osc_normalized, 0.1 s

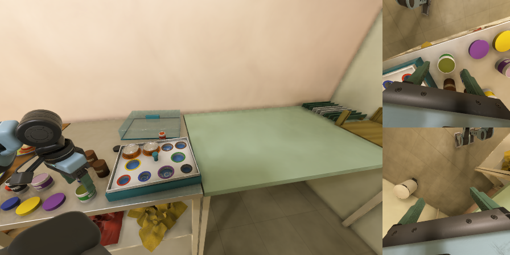R 339 -369 337, 0 0 -100, 0 100 0, 110. L 273 482 72, 0 0 -100, -16 99 0, 78. Base. Head 30 32. Camera 212 44 450, 74 42 -53, 49 -87 0

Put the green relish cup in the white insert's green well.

[0.000, 0.000, 0.000, 0.000, 0.000, 0.000, -1.00, -0.002, -0.001, -0.032, 0.000, 0.000, 0.000, -0.42, 0.000, 0.000, 0.000, 0.000, 0.000]
